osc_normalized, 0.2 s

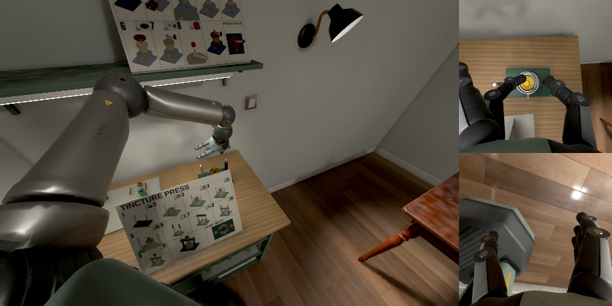R 67 -351 461, 9 -12 -99, -43 -90 7, 126, tips 0 -75 145, 23 74 147, 0 74 147, -23 74 147. L 689 305 1073, 43 34 -84, 60 -80 -1, 31, tips 0 25 145, 23 -103 129, 0 -24 147, -23 -101 130. Base. Head 20 41. Camera 133 29 1584, 71 26 -65, 35 -94 0

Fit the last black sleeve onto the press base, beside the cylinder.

[0.000, 0.000, 0.000, 0.000, 0.000, 0.000, -1.00, 0.000, 0.000, 0.000, 0.000, 0.000, 0.000, 0.000, 0.000, 0.000, 0.000, 0.000, 0.000, 0.002, -0.005, 0.000, 0.000, 0.000, 0.000, 0.50, 0.000, 0.000, 0.000, 0.000, 0.000, 0.000, 0.000, 0.000, 0.000, 0.000, 0.000, 0.000, -0.007, 0.006, 0.026, 0.000, 0.000]
